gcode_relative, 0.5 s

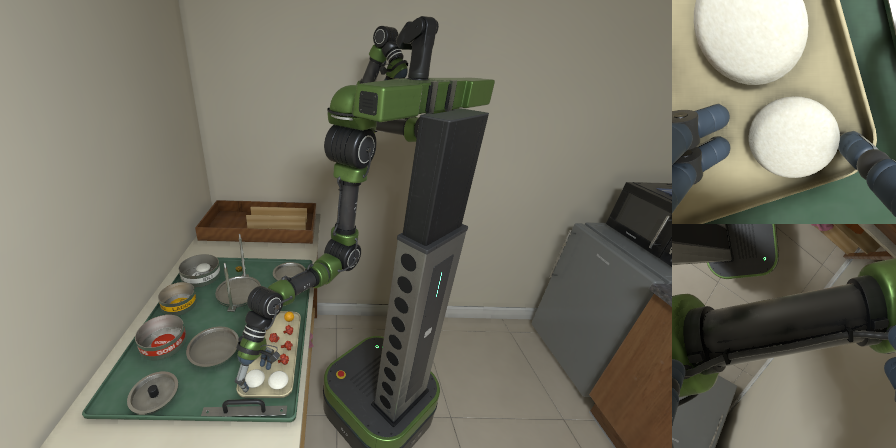R 276 -197 1513, 0 0 -100, 100 0 0, 126, tips 0 -75 146, 12 74 147, -12 74 147. L 0 638 849, 0 0 -100, -36 93 0, 70, tips 0 44 145, 12 -43 147, -12 -43 147. Base. Camera -605 895 1697, 65 -59 -48, -66 -75 3

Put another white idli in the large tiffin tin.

T2 G91 G1 X0.0 Y0.0 Z0.0 A0.0 B0.0 C0.0 S69.7
